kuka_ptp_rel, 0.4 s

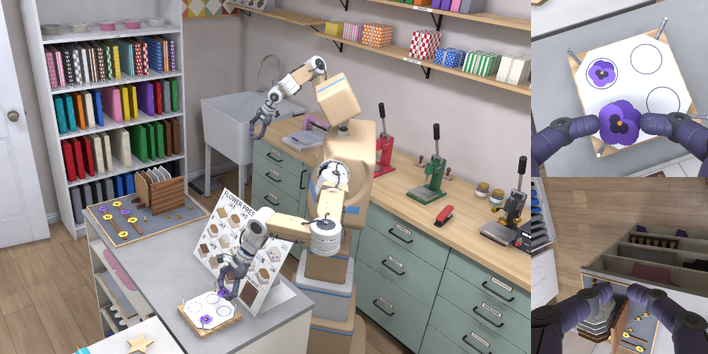R joints 147 22 -117 113 -70 21 37, 417 -204 1192, 42 -8 -90, -68 63 -37, 12, tips 0 -14 146, 0 14 146. L joints 104 98 -107 116 -69 -25 -132, 319 591 964, 39 26 -88, 56 -83 0, 32, tips 0 25 130, 0 -24 131. Torso joints 548. Base. Camera -12 1695 2031, 16 -86 -48, -98 -21 5

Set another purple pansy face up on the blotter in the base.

R: PTP_REL {A1 0.13, A2 -0.25, A3 0.21, A4 0.12, A5 -0.07, A6 0.13, A7 0.35}
R: GRIP(11.9)
L: PTP_REL {A1 -0.01, A2 0.34, A3 -0.03, A4 -0.12, A5 0.28, A6 0.11, A7 -0.48}
L: GRIP(17.3)
SET_base({forward -6.6, left 3.5, turn_left 0.50})
